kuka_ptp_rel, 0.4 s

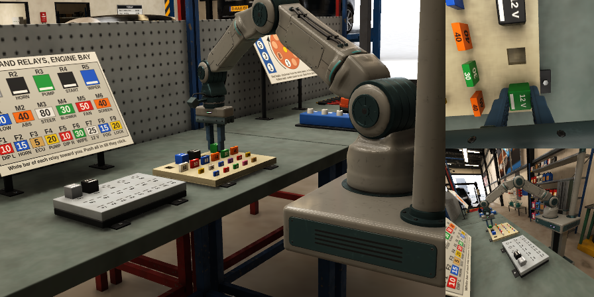R joints 18 54 -4 69 4 58 -111, 663 -220 892, -1 0 -100, 100 -1 -1, 27. Torso joints 525. Base. Camera -342 1062 1247, 59 -78 -22, -80 -60 -4

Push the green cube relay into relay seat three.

PTP_REL {A1 0.04, A2 -1.90, A3 0.08, A4 -0.87, A5 -0.24, A6 2.72, A7 0.17}
GRIP(17.2)
